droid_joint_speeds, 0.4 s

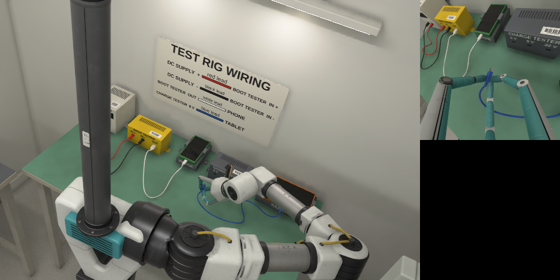R joints 83 66 -99 121 -109 39 -19, 492 -101 109, 41 48 -77, -5 -83 -55, 2, tips 0 -15 198, 5 1 200, -2 2 199. Torso joints 389. Base. Camera -427 -312 1233, 71 18 -68, 38 -91 16

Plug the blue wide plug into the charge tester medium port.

[-0.06, -0.02, 0.02, -0.11, -0.01, -0.14, 0.08, 0.82, 0.000, 0.000, 0.000, 0.000, 0.000, 0.000, 0.000, 0.000, 0.000, 0.000, 0.000, 0.000, 0.000]
